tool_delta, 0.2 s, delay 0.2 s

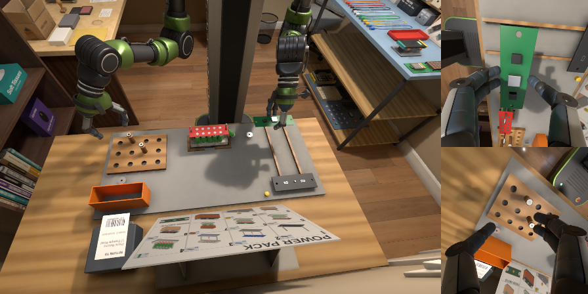R -340 525 408, 0 100 0, 69 0 72, 64, tips 0 -41 146, 12 40 147, -12 39 147. L 214 544 477, -2 100 2, 11 2 -99, 44, tips 0 30 145, 12 -30 147, -12 -30 147. Base. Camera 688, 3 84 55, 100 -3 0

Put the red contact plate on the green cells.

R500500500500500500501t500500500i500500500m500500500 L554504578500501500485t500495499i500505499m500505499 B500500500
